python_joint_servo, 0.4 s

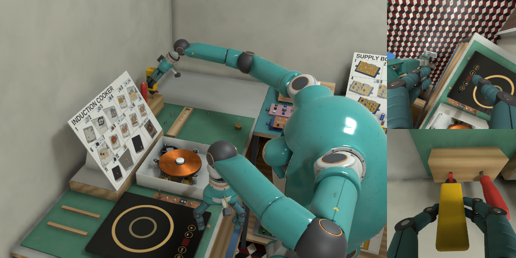R joints 71 74 -45 51 -102 58 96, 667 -605 181, 62 -15 -77, 23 97 -1, 35, tips 0 -26 145, 12 26 146, -12 26 146. L joints 87 94 -58 129 -71 92 68, 341 292 198, -1 0 -100, 98 18 -1, 78, tips 0 48 146, 12 -47 147, -12 -47 147. Torso joints 468. Base. Camera 366 1004 976, 5 -83 -55, -100 -7 1
right.servo_j([1.245, 1.296, -0.778, 0.897, -1.787, 1.008, 1.681])
right.gripper.move(0.035)
right.move_thumb(0.000, -0.026, 0.145)
right.move_index(0.012, 0.026, 0.146)
right.move_middle(-0.012, 0.026, 0.146)
left.servo_j([1.519, 1.639, -1.018, 2.252, -1.246, 1.602, 1.188])
left.gripper.move(0.078)
left.move_thumb(0.000, 0.048, 0.146)
left.move_index(0.012, -0.047, 0.147)
left.move_middle(-0.012, -0.047, 0.147)
torso.move(0.468)
base.move(0.000, 0.000, 0.000)

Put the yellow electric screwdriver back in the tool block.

right.servo_j([1.238, 1.293, -0.779, 0.897, -1.787, 1.000, 1.682])
right.gripper.move(0.020)
right.move_thumb(0.000, 0.012, 0.125)
right.move_index(0.012, -0.003, 0.135)
right.move_middle(-0.012, -0.005, 0.134)
left.servo_j([1.517, 1.640, -1.019, 2.253, -1.247, 1.601, 1.188])
left.move_thumb(0.000, 0.049, 0.146)
left.move_middle(-0.012, -0.048, 0.147)
